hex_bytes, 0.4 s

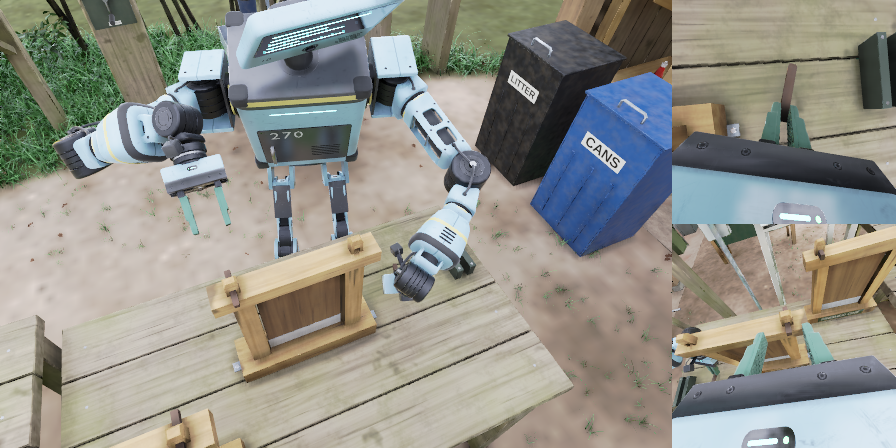R -245 613 499, 31 57 -76, -93 0 -38, 50. L 161 988 590, -2 86 50, 100 -2 7, 11. Base. Camera 1071, -1 78 63, 100 1 0

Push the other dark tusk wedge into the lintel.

8008008008008008008B49F77B14FF9D2708357FD6800800800
